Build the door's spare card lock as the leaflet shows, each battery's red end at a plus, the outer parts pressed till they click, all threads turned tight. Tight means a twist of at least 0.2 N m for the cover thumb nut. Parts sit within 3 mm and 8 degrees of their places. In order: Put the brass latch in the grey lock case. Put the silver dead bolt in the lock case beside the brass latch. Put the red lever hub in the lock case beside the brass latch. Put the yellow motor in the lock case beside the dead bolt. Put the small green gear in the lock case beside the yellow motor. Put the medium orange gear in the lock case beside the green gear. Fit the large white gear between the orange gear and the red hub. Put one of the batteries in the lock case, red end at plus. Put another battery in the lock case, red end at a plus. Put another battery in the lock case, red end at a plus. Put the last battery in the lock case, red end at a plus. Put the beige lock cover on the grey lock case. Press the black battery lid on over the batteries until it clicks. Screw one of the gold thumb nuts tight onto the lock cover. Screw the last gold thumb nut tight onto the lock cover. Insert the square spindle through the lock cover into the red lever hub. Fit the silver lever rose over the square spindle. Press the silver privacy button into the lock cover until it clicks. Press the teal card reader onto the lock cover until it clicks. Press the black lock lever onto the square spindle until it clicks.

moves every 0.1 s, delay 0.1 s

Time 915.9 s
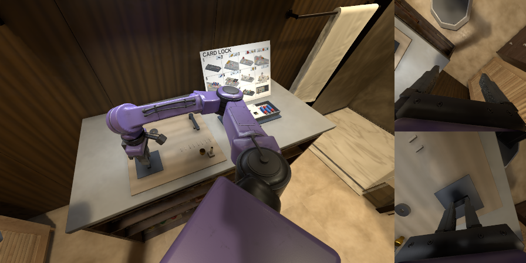C549 R451626322500600500518500402023e528582355 L400583248500600500440500420094e404532164 E447549

R500500500500483500500
hold
hold
hold
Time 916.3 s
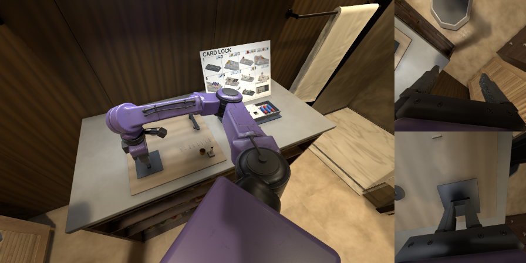C549 R451626322500600500537500407023e527583355 L400583248500600500440500420094e404532164 E447549

hold
R500500500500513500500
R500500500500525500500
R500500500500536500500e501491501
R500500500500540500500
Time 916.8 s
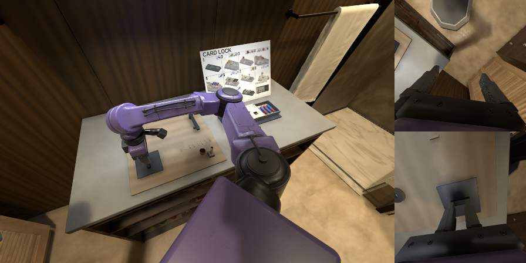C549 R451626322500600500524500403023e528581355 L400583248500600500440500420094e404532164 E447549

R500500499500541500500e502494501
R500500500500542500500
R500500500500542500500
R500500500500542500500e502493501
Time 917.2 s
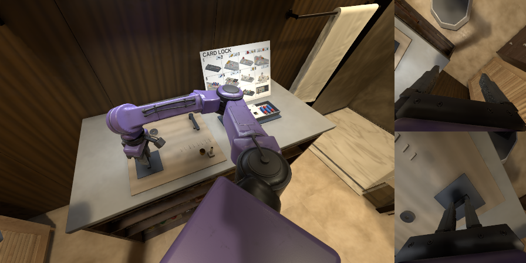C549 R451626322500600500480500402023e528579356 L400583248500600500440500420094e403532164 E447549

R500500500500541500500
R500500499500541500500
R500500500500541500500
R500500500500542500500e502493501
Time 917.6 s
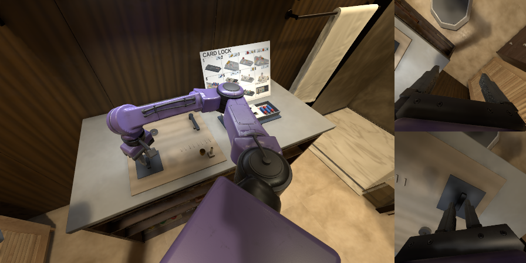C549 R451627322500600500444500417023e528578356 L400583248500600500440500420094e403532164 E447549

R500500500500542500500
R501500500500540500500
R500499500500529500500
hold
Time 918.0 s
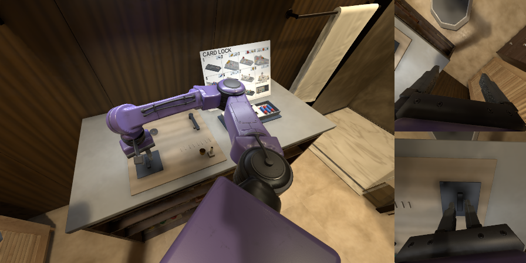C549 R451626322500600500411500454023e528574356 L400583248500600500440500420094e404532164 E447549

hold
hold
hold
hold
R500509500
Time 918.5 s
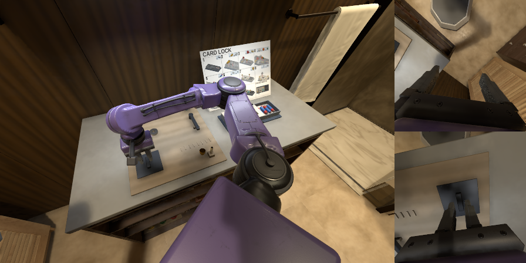C549 R451626322500600500407500462023e528573356 L400583248500600500440500420094e404532164 E447549

R500516500e501511499
R501521500
R500518500
R501512500
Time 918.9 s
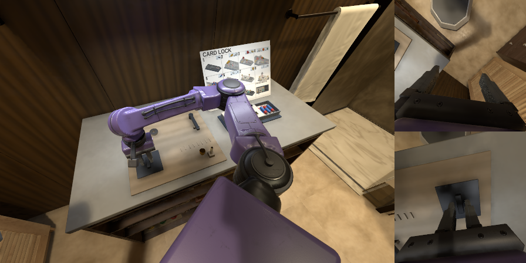C549 R451630322500600500407500462023e528577356 L400583248500600500440500420094e404532164 E447549

hold
hold
R500501500500500500477
R500500500
